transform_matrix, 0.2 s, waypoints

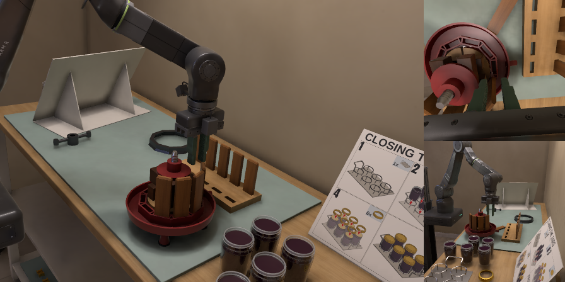R 527 -289 173, 0 0 -100, 100 -1 0, 22. Base. Camera -44 -929 600, 63 66 -40, 75 -66 10
matrix: 0.006 1.000 0.002 0.527 1.000 -0.006 -0.004 -0.289 -0.004 0.002 -1.000 0.173; gripper: 0.022
base: 0.000 0.000 0.000

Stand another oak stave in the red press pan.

matrix: 0.092 0.996 -0.013 0.533 0.990 -0.093 -0.104 -0.267 -0.105 -0.003 -0.995 0.163
